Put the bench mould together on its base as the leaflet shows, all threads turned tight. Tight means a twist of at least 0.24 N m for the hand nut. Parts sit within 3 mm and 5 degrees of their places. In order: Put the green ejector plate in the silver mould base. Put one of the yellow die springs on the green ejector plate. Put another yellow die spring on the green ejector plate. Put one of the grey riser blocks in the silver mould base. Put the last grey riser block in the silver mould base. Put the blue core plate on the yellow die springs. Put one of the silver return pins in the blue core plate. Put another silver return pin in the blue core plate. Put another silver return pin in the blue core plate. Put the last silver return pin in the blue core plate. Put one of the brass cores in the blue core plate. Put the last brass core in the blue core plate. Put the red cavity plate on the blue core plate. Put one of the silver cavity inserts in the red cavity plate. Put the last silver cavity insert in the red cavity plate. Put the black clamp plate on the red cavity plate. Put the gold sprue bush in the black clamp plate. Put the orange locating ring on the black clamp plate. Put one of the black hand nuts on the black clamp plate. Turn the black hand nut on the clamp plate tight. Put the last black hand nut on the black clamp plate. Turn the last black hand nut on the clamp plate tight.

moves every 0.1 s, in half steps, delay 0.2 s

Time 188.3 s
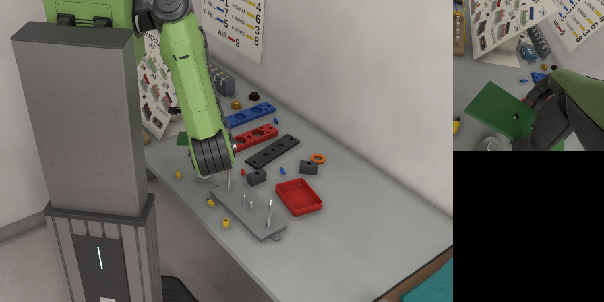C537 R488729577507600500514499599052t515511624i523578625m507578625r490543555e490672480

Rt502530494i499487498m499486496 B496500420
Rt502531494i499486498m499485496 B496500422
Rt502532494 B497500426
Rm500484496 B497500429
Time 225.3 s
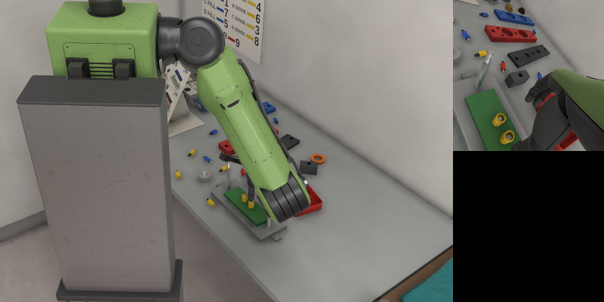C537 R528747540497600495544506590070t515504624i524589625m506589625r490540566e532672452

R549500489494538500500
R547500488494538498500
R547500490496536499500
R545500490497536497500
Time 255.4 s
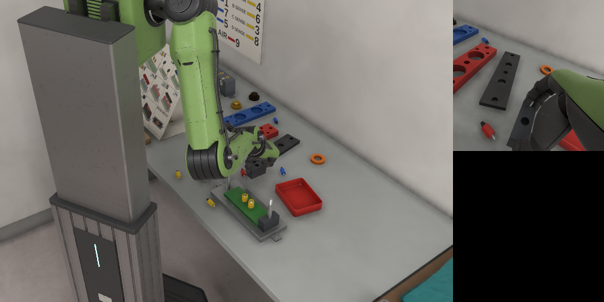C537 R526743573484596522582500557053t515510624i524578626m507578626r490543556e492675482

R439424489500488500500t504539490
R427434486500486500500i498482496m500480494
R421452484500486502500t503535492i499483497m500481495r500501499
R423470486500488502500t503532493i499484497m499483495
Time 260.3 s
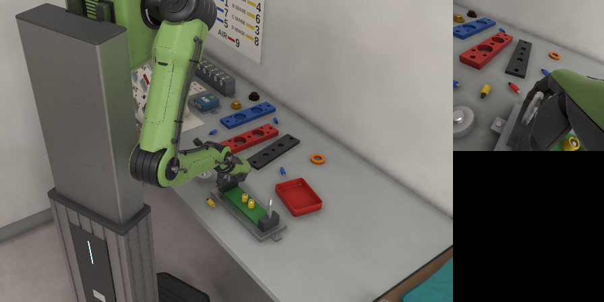C537 R505755559484596522581500558054t515509624i524578626m506578626r490544555e462675477

Rt500498500i500504500m500504500
Rt500494500i500508500m500508500r500499502
Rt500496500r500499505
Rt500499500r500499505
R498490500t500502500r500499505
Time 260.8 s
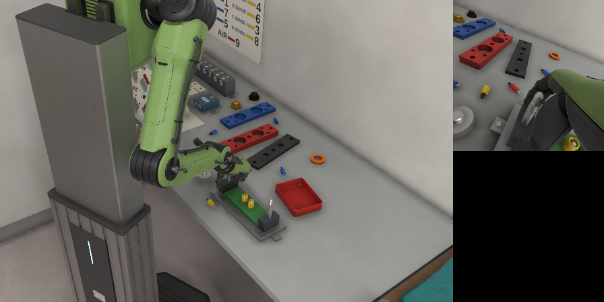C537 R505754559484596522581500558066t515504625i524585626m506585626r490543557e462674477

R498476498r500499505
R500460498r500499504
R500450500r500499503
R500438502r500499502
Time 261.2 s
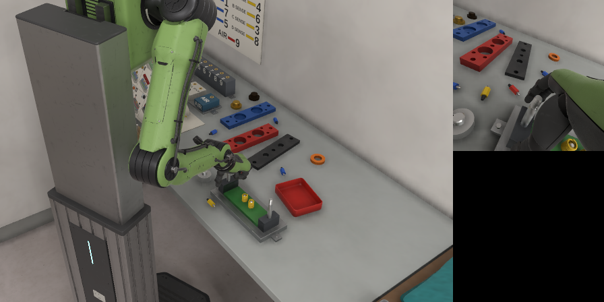C537 R505751559484596522581500558067t515505625i524588626m506588626r490541563e462673475

R500424500500498500500
R506412501500498498500t500499500i500502500m500502500
R516402501498498498500
R535402502495498495500
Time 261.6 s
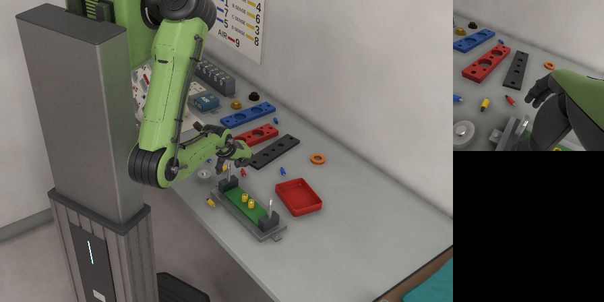C537 R506733559484596522581500559068t515505625i524588626m506588626r490540566e464669469

R556414504497498493500
R573428511498500488500
R586442516499502486500
R597454517503502485500
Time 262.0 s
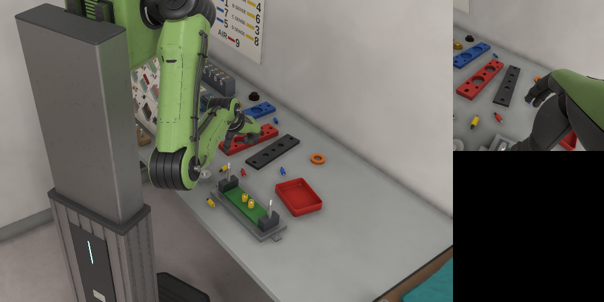C537 R515716560488597520580498560070t515505625i524589626m506590626r490540566e485666464

R600462514505498483500
R598466510503488483500
R591470509501478484500
R579478510498472488500
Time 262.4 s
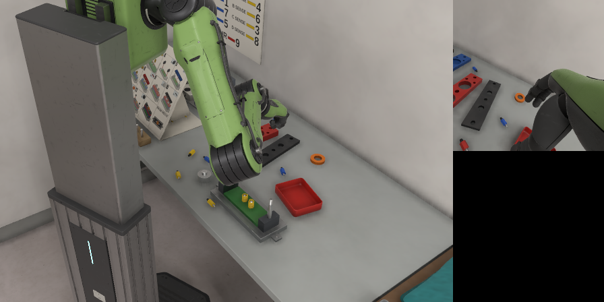C537 R538705563500598522577486562070t515505625i524589626m506590626r490540566e519651463

R568484514495466493500
R560488515493464495500
R556492516491464498500
R559492513490464500500
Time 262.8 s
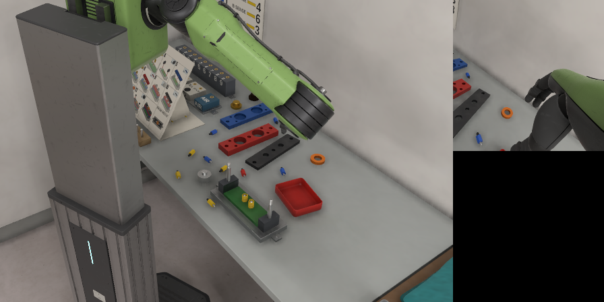C537 R554702565500598519559485579070t515505625i524589626m506590626r490540566e546622472

R567492512488464502500
R577490508489468504500
R585488498489470504500
R585488484489474504500
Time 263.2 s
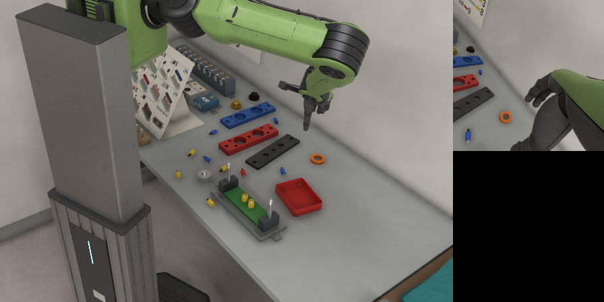C537 R568701567495599510536492593070t515505625i524589626m506590626r490540566e558602489

R580490469490478502500
R566494463492482500500
R545498469495488495500
R525500483497492494500
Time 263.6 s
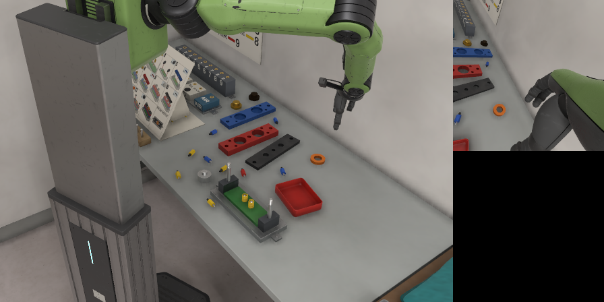C537 R584699562492600503521499598070t515505625i524589626m506590626r490540566e560595498

R509500494
R502500500500500498500
hold
hold
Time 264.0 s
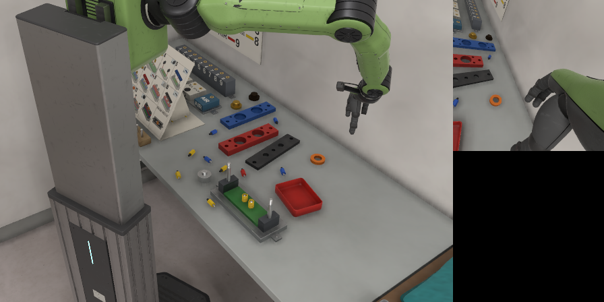C537 R589698559495600500516501599070t515505625i524589626m506590626r490540566e560596498

hold
B500500501
B500500506
B501500516
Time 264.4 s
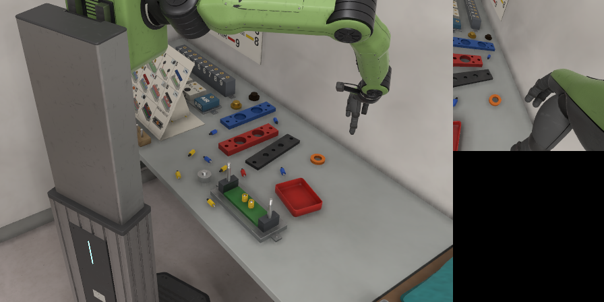C537 R589699559495600500516500599070t515505625i524589626m506590626r490540566e560596498

B503500528
R499500504 B504500539
R499500506 B504500549
B505500558
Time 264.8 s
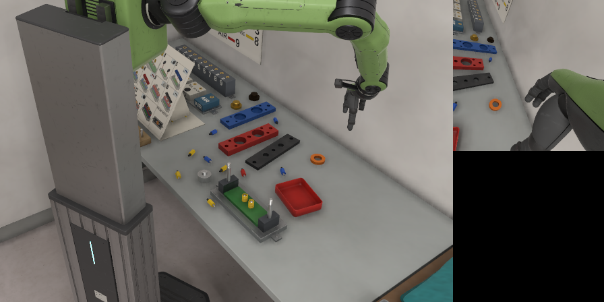C537 R587699568495600500510500599070t515505625i524589626m506590626r490540566e563596508

B506500565
B506500570
R498500502 B506500575
B507501578
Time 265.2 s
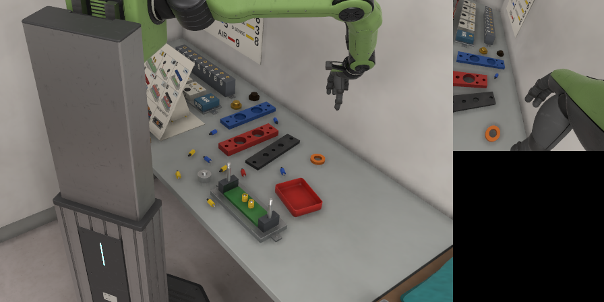C537 R577699602495600499489500599070t515505625i524589626m506590626r490540566e566596536

B507501579
B507500578
B507500574
B507500570
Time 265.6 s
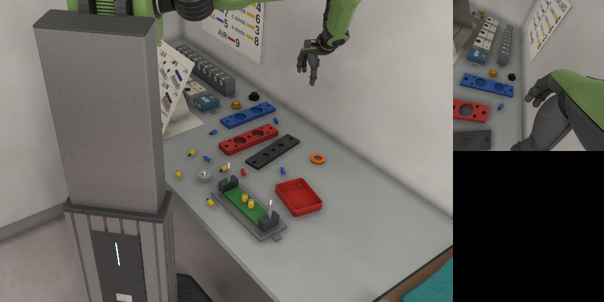C537 R560699633495600498469501595070t515505625i524589626m506590626r490540566e562595569

B506500564
B505500557
B504500548
B503500538
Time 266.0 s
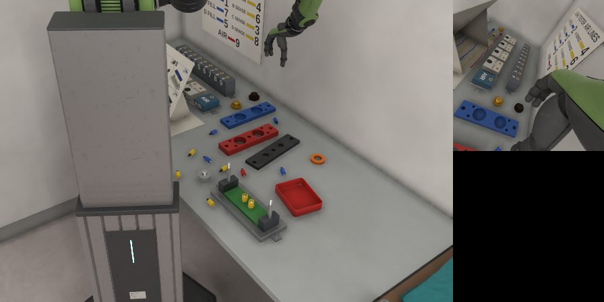C537 R535699661496600497448501586070t515505625i524589626m506590626r490540566e553595596

B502500526
R502500497 B502500515
R504500498
hold
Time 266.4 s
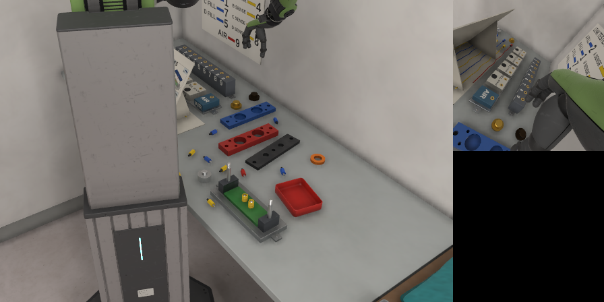C537 R524699670496600497441501581070t515505625i524589626m506590626r490540566e547596607

hold
hold
hold
hold
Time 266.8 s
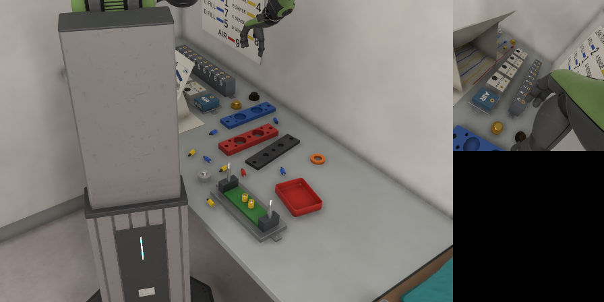C537 R524699670496600497441500581070t515505625i524589626m506590626r490540566e547596607

R500502500
R500508500
R500516500e500516500
R500526500e500526500
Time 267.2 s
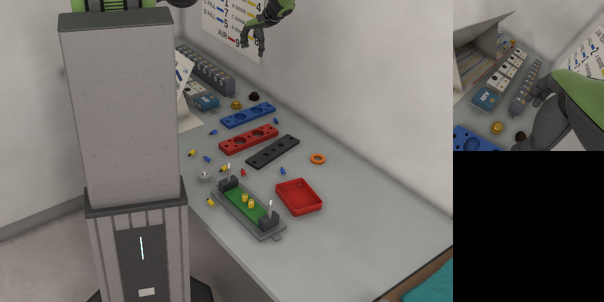C537 R524699670496600497441500581070t515505625i524589626m506590626r490540566e547596607

R499538502e500536500
R499548502e499542502
R499554502e499546502
R499554502e500546500
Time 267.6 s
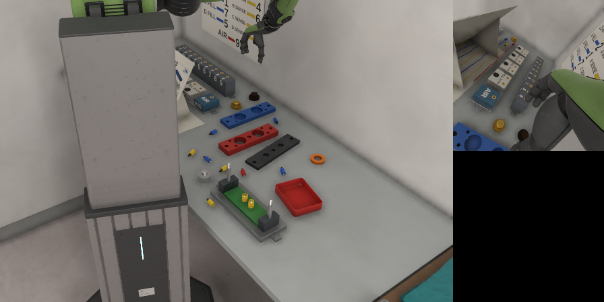C537 R524709670497600497441501581070t515505625i524589626m506590626r490540566e547604607

R499552502e500544500
R499550502e500544500
R499548504e500544500
R499550504e500544500
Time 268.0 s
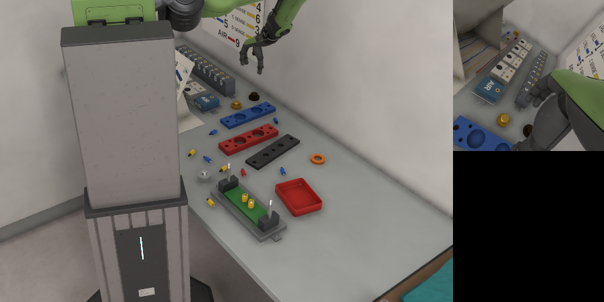C537 R524719670497600497441501581070t515505625i524589626m506590626r490540566e547614607

R499550504e500544500
R499548504e500544500
R499548504e500544500
R499550504e500544500
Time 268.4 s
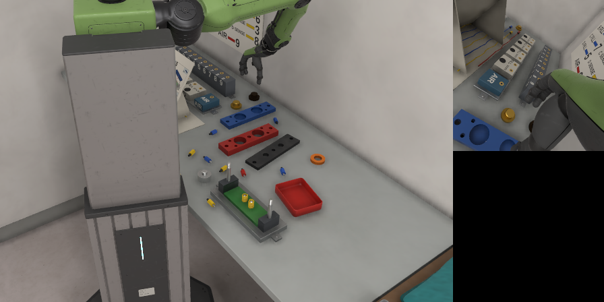C537 R524728670497600497441501581070t515505625i524589626m506590626r490540566e547624607

R498548503e500544500
R498548503e500544500
R499548504e500544500
R499550504e500544500
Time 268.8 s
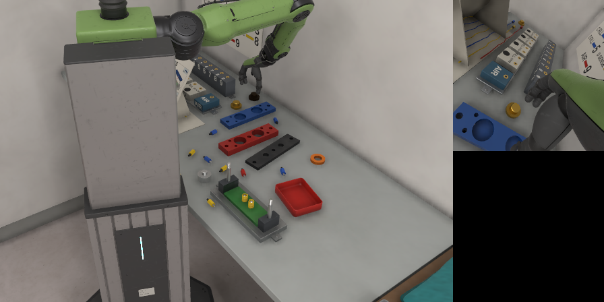C537 R524739670497600497441501581070t515505625i524589626m506590626r490540566e547634607

R499550504e500544500
R498550503e500544500
R499544504e500542500
R499536504e500542500
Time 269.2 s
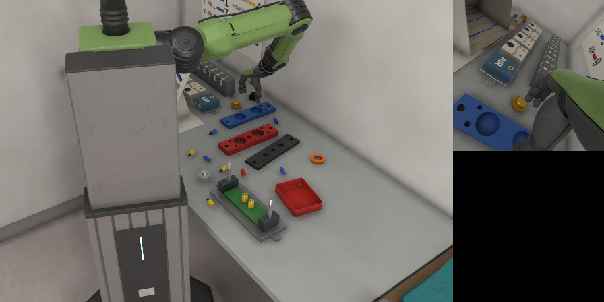C537 R524748670497600497441501581070t515505625i524589626m506590626r490540566e547644607

R499524504e500528500
R500512500
hold
hold
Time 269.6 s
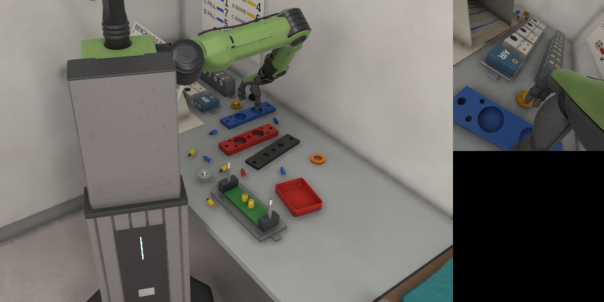C537 R524754671496600497441500581070t515505625i524589626m506590626r490540566e547651607

R498500499
hold
hold
R499504497
R498508492
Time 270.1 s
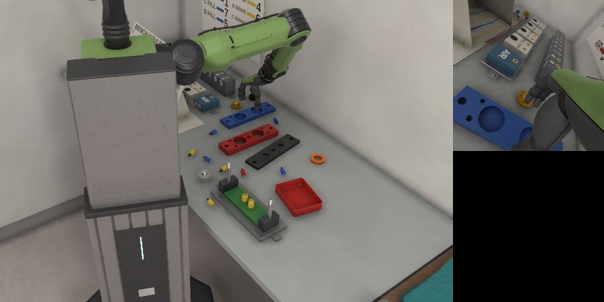C537 R524753670496600497441500581070t515505625i524589626m506590626r490540566e547650607

R497508491
hold
hold
hold
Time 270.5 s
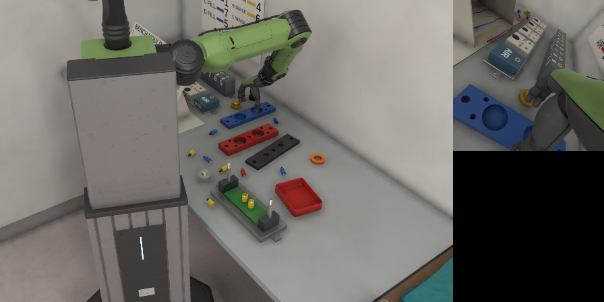C537 R524755669496600497441500581070t515505625i524589626m506590626r490540566e548651606

R500506500
R500520500e500518500
R500536500e500534500
R500544500e500542500
R499540502e500540500
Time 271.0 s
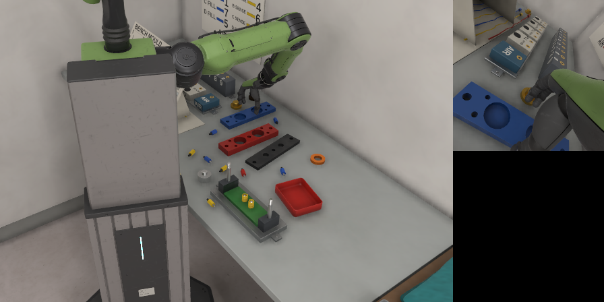C537 R524759669496600497441500581070t515505625i524589626m506590626r490540566e548656606

R499528502e500528500
hold
hold
Rm500501500
